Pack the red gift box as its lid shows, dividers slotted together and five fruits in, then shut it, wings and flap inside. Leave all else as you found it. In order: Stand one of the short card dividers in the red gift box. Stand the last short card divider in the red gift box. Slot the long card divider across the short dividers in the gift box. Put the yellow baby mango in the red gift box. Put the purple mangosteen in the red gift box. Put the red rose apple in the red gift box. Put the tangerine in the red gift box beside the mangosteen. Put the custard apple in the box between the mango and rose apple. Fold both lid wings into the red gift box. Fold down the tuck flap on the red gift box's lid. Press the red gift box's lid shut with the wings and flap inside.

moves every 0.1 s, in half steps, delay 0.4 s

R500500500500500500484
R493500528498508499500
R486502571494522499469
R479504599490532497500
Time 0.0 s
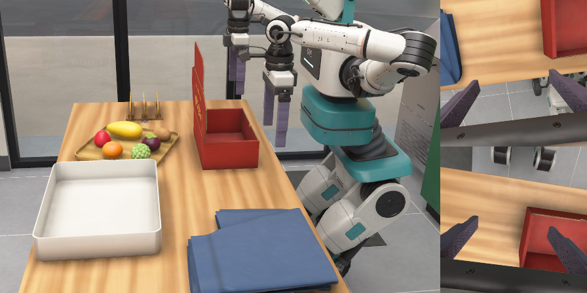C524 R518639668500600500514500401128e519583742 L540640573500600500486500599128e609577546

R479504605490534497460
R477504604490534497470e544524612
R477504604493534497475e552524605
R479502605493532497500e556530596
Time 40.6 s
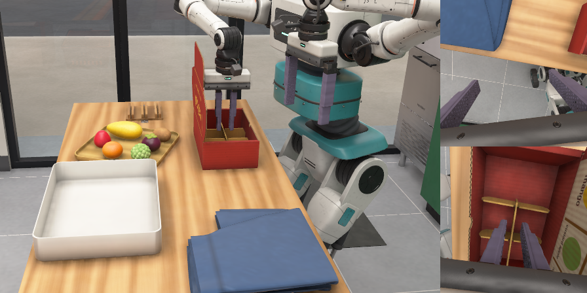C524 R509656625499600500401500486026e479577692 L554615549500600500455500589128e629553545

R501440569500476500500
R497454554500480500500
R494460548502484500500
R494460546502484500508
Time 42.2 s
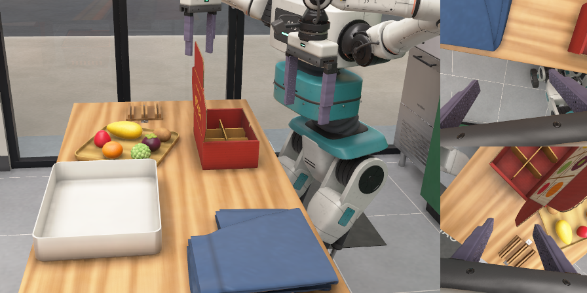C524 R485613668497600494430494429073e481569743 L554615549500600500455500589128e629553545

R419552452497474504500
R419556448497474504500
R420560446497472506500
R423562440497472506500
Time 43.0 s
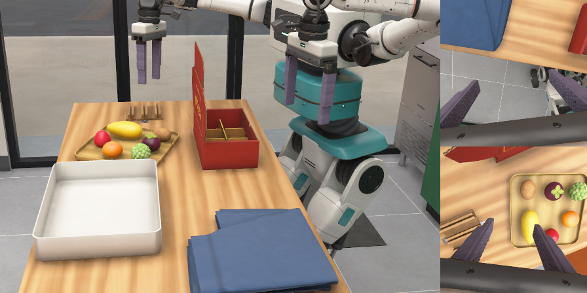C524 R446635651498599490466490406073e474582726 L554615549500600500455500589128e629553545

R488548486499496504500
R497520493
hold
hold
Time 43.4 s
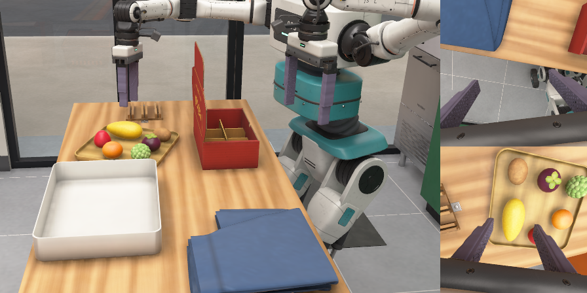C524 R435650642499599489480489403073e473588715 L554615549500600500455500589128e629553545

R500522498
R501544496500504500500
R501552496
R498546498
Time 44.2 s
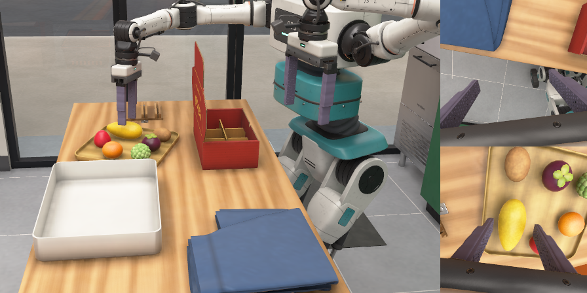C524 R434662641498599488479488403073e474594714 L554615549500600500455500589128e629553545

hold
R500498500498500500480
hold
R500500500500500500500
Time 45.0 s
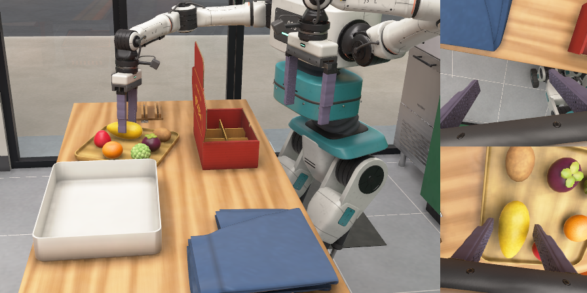C524 R434666641498599487480487403073e474595714 L554615549500600500455500589128e629553545

hold
R500500500500500500507
hold
hold
hold
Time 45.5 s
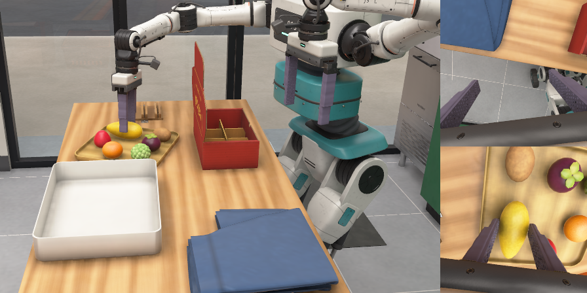C524 R435666641498599488480488403054e474595714 L554615549500600500455500589128e629553545

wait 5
R500470500
R500436500
R500410500
R506402503
R516404511500498500500
R533414522500496500500
R553426533500494500500
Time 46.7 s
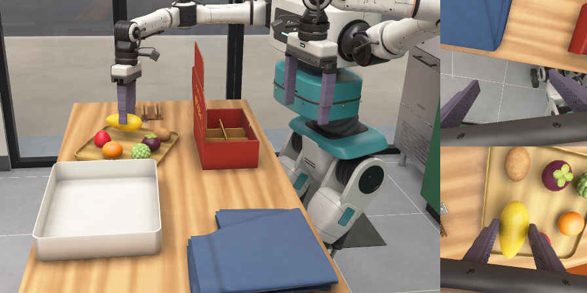C524 R435658641498599488480487403054e473592714 L554615549500600500455500589128e629553545

R564434541500494500500
R559448538500494498500
R550458531
R544464528500496498500
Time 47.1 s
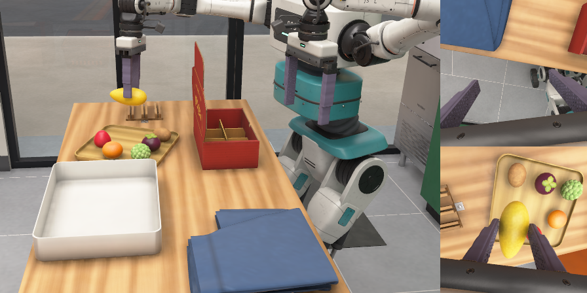C524 R440638644497599488482487403054e474583718 L554615549500600500455500589128e629553545

R542464527
R542464525500496500500
R543466523500496500500
R542468525502496498500e510482526
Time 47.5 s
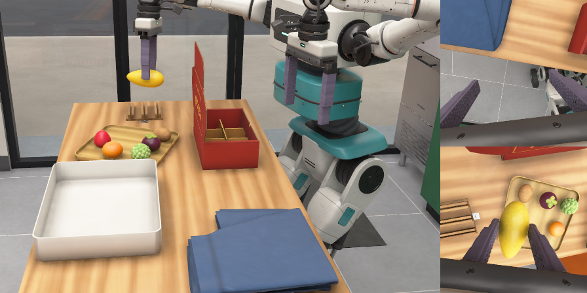C524 R453626652498599487486487402054e475578731 L554615549500600500455500589128e629553545

R544466526500496498500
R554462529500494498500
R564458531500494500500
R570462528500494500500
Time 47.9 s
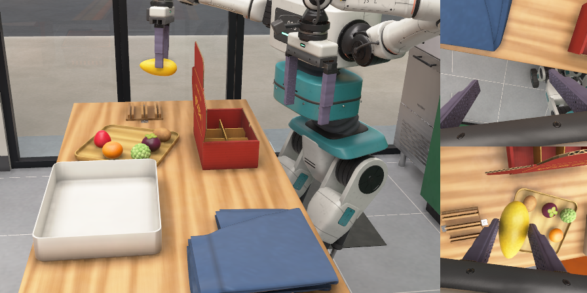C524 R462619658498599487488487402054e477575737 L554615549500600500455500589128e629553545

R574470520500494498500
R582482506500494498500
R590494493502494498500e502480490
R591506477500494498500e498478475
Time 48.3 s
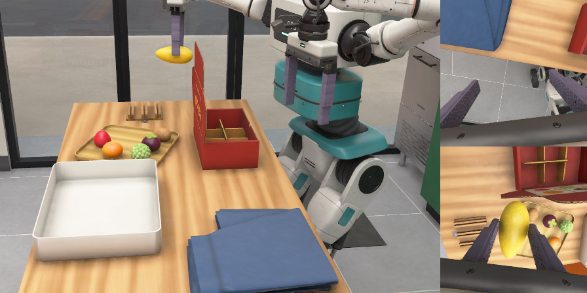C524 R474611664498599487492487401054e479573741 L554615549500600500455500589128e629553545

R585516465500494498500
R570524457500494498500
R556528446498494498500
R545534435498492500500
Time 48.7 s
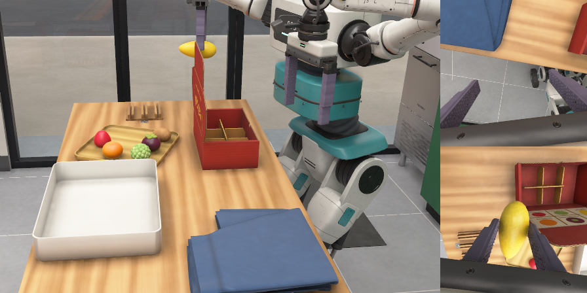C524 R492608664499599487496487401054e481569742 L554615549500600500455500589128e629553545

R538540427500492500500
R527538434500494500500e496498428
R517530444498496500500
R511526449496496499500
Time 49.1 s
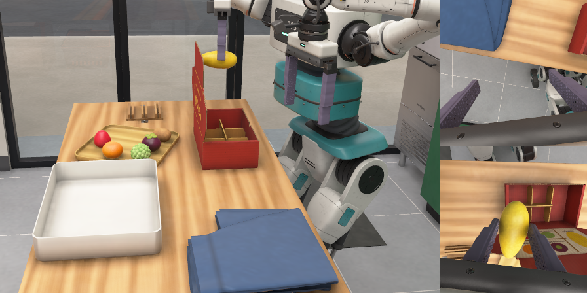C524 R507615652500599487502487401054e478566727 L554615549500600500455500589128e629553545

R511528449498496500500
R509528447500496500500
R509526449500496500500
R506526450498496500500
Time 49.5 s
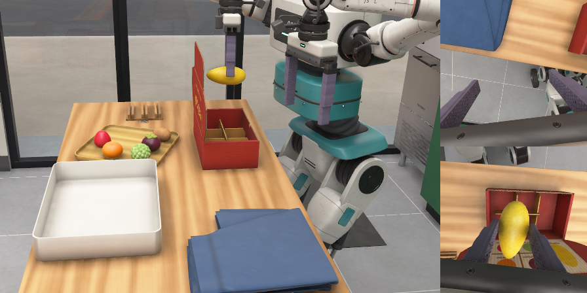C524 R512622640501599488505488401054e477567716 L554615549500600500455500589128e629553545

R507530448498496500500
R507538432498496500500
R510546418500494500500
R510550416500494502500
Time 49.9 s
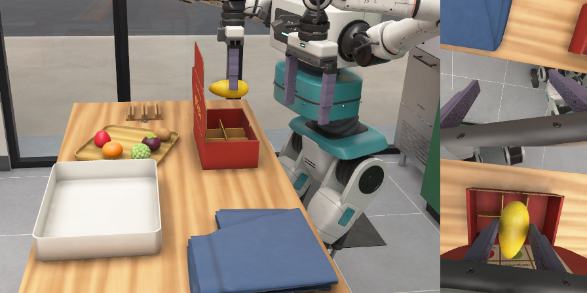C524 R514629627502599488508487401054e478570702 L554615549500600500455500589128e629553545

R508554428498496502500
R505560456
R501560482498498500500
R501536496
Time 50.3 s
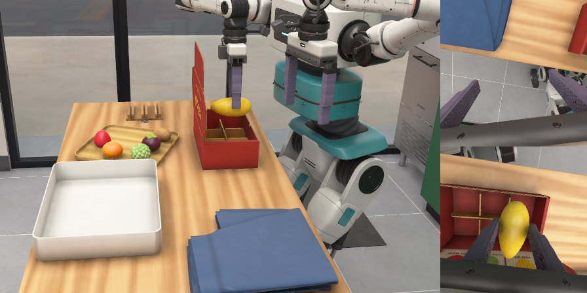C524 R516637613503599488512488401054e480574691 L554615549500600500455500589128e629553545

R500512500
hold
hold
hold
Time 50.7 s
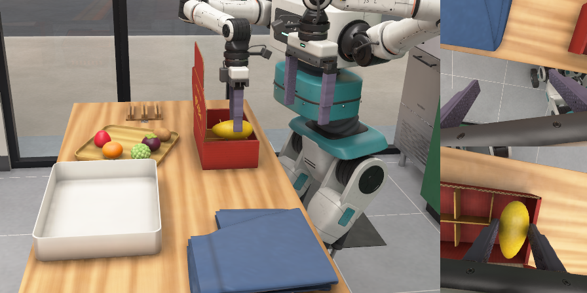C524 R517650605503599487514487402054e483581682 L554615549500600500455500589128e629553545

hold
R502516500
R502534500
R502542500e501514496
R502542500
R500538500
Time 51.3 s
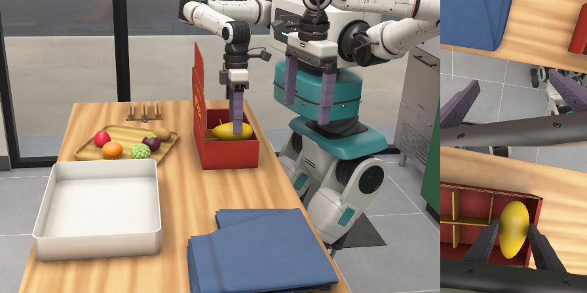C524 R516651605503599487514487402054e482582682 L554615549500600500455500589128e629553545

R500534500
R500530500
R500526500
R500514500
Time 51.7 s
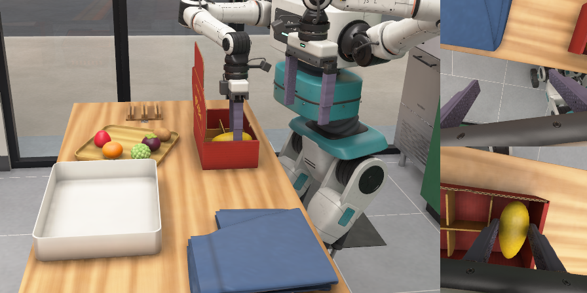C524 R517659605503599487514487402054e482585681 L554615549500600500455500589128e629553545

hold
hold
R500500500500500500510
R500500500500500500504
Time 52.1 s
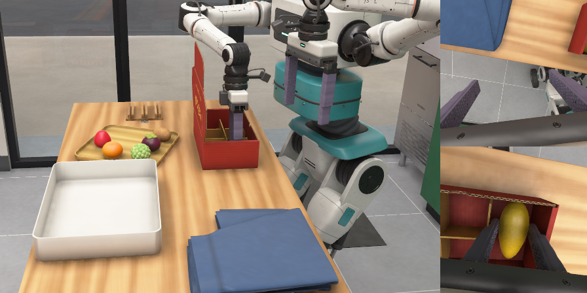C524 R517666605503599487514487402054e482589681 L554615549500600500455500589128e629553545

hold
hold
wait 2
R500494500
R500470500
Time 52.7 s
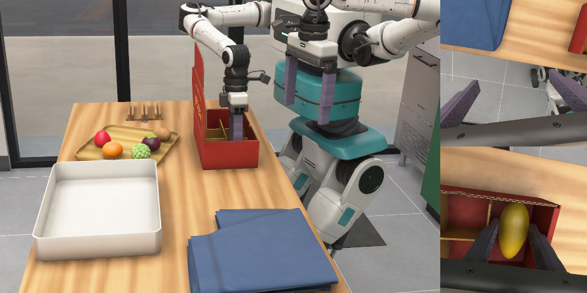C524 R517667605503599487514487402062e482589681 L554615549500600500455500589128e629553545

R500442500
R500418502
R497406506
R491414529500506500500
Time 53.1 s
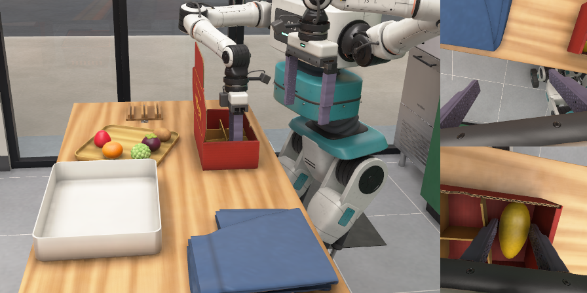C524 R517666605503599487514487402058e482589681 L554615549500600500455500589128e629553545

R485428556502512498504
R477442579503516496500
R472450593503518496506
R473454599503520496500
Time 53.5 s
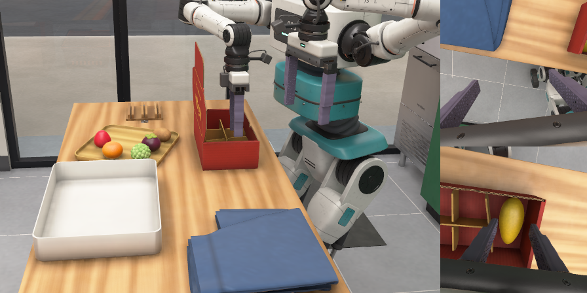C524 R517650606502599487514487402058e482580682 L554615549500600500455500589128e629553545

R474454597503520496503
R475460587505518497500e494482586
R477466577504516499500e499484577
R480468570504516499500e504484572
